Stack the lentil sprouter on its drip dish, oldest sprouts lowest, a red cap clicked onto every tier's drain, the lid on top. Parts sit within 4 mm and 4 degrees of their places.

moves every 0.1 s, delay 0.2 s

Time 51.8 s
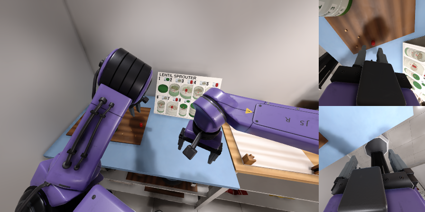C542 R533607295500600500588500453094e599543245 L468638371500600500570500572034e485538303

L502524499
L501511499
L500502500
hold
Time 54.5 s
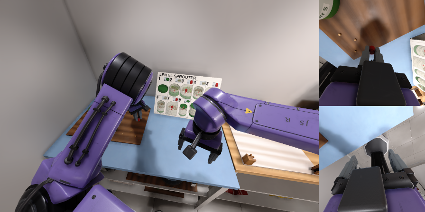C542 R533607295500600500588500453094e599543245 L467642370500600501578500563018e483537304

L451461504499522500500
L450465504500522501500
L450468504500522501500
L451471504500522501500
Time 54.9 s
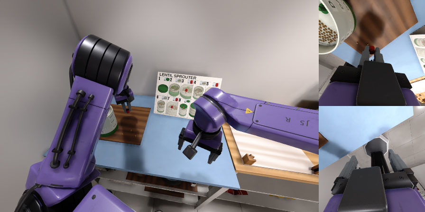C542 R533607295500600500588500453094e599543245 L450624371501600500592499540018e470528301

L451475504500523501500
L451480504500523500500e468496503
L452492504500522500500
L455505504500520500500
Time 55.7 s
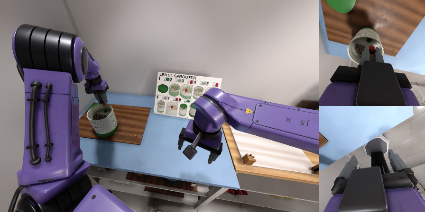C542 R533607295500600500588500453094e599543245 L420616374501600500600499493018e451527305

hold
hold
hold
hold
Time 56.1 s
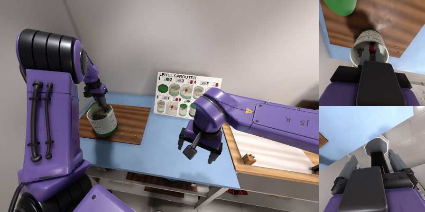C542 R533607295500600500588500453094e599543245 L418620374500600500600500491018e450528305

hold
hold
L500505499
L501511499
L501515499
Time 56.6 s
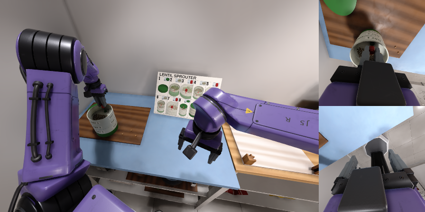C542 R533607295500600500588500453094e599543245 L418620374500600500600500491018e450528306

L501515500
L500514500
L500512500501500500500
L500511500
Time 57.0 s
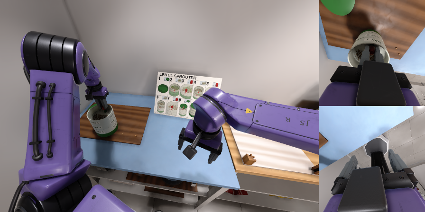C542 R533607295500600500588500453094e599543244 L419625374500600500600500491018e450529307

L500511500
L500511500
L500510500
L500509500
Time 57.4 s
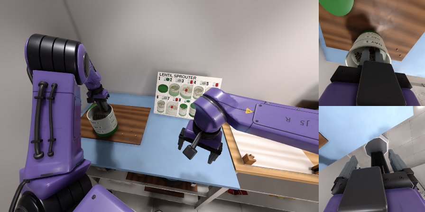C542 R533607295500600500588500453094e599543245 L419628374500600501600500491018e449530308

hold
hold
hold
hold
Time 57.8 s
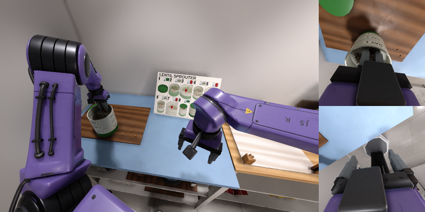C542 R533607295500600500588500453094e599543245 L418629374500600501600501491018e449530309

hold
L500501500
L500497500
L500496500
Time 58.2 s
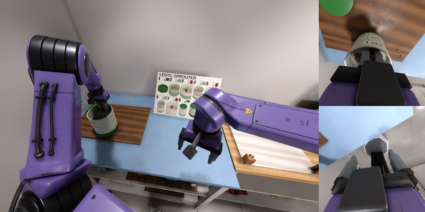C542 R533607295500600500588500453094e599543245 L419629374500600501600500491017e449531309

hold
L500497499
hold
hold
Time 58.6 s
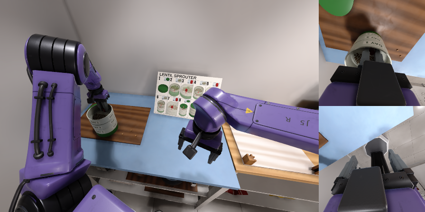C542 R533606295500600500588500453094e599543244 L419628374500600501600500491017e449530308

hold
hold
hold
hold
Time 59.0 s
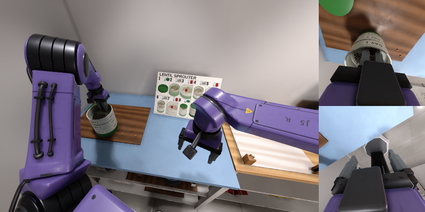C542 R533607295500600500588500453094e599543245 L419628374500600501600500491017e449530308

hold
L500501499
L500502499
L500503499
L500502499499500500510
L500501499499500500509
hold
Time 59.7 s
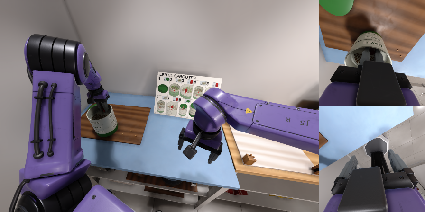C542 R533607295500600500588500453094e599543244 L419629374500600501600500491017e449530308

hold
hold
L500500500
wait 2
L500487500
L498474502501500500503
L491461510503497500500
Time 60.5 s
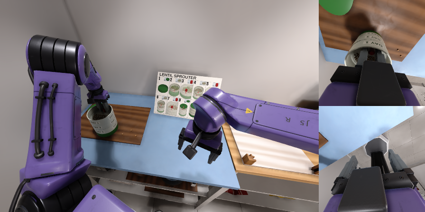C542 R533607295500600500588500453094e599543245 L419629374500600500600500491026e449530308

L481459519505494500507
L469471532507489500500e485508508
L460487542509486500504e479519519
L454505547510484500500e476529526
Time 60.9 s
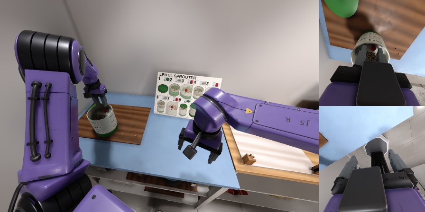C542 R533607295500600500588500453094e599543245 L416619376500600503600500494033e448528306

L453515549511483500503
L454523547511484501500
L457529544511485502503
L461539539510487502500
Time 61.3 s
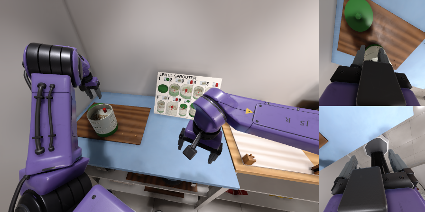C542 R533607295500600500588500453094e599543244 L400618393498599514599500513040e438540315

L467547534508488502500
L474555526507491502500
L482557519505493502500
L489552510
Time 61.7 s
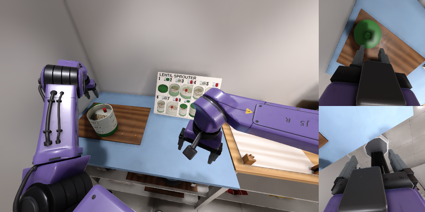C542 R533607295500600500588500453094e599543245 L389629404494597522596500527043e432552322

L495540505
L498525501
hold
L500504500501500500500
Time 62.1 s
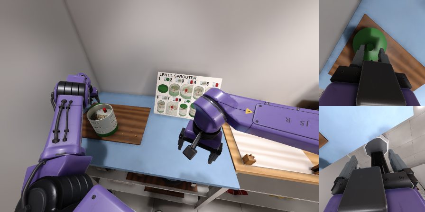C542 R533607295500600500588500453094e599543244 L384646409491596525595500533043e428567326

hold
hold
hold
L499507499
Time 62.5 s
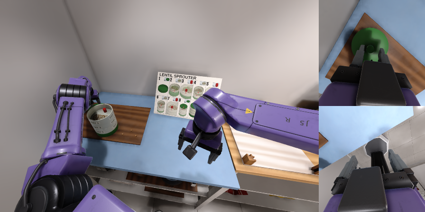C542 R533607295500600500588500453094e599543245 L384649409491596526594500533043e428568326

L498515498
L498519498
L498517499
L499511500
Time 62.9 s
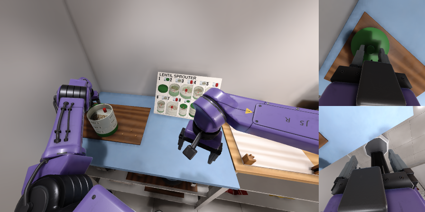C542 R533607295500600500588500453094e599543245 L383653409491596526595500533043e427571326

L500505500
hold
hold
L500500500500500500460
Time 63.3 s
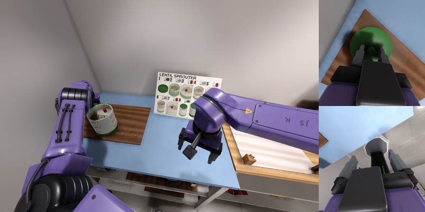C542 R533607295500600500588500453094e599543245 L383656409491596526595500533043e427572327

L500500500500500500460
L500500500500500500464
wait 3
L500487499
L500473499
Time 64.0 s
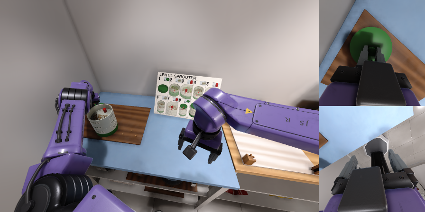C542 R533607295500600500588500453094e599543245 L383656409491596526595500533024e427573327

L502453497e508467496
L505442494
L508435489
L512435484
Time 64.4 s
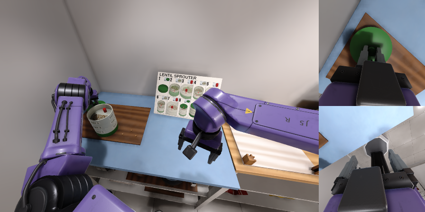C542 R533607295500600500588500453094e599543244 L384644408491596527595500533024e429564325

L517439478
L521444471
L527451464
L531457458
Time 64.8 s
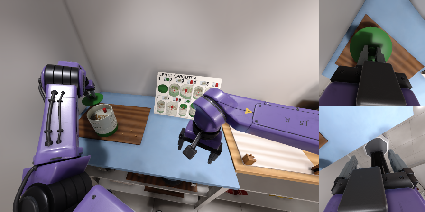C542 R533607295500600500588500453094e599543245 L389623402491596527595500533024e435545319

L535466453e537453462
L537474450
L539480448
L540484447
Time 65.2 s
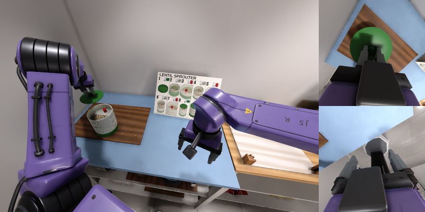C542 R533607295500600500588500453094e599543245 L399611388491596527595500533024e446528306

L539491448
L536499451
L528510463
L518517476
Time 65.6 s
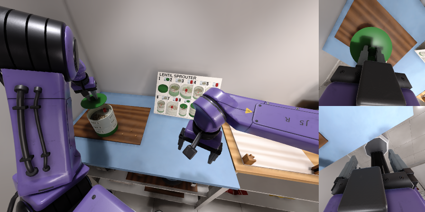C542 R533607295500600500588500453094e599543245 L412607371491596527594500533024e457518291

L509516489
hold
hold
hold
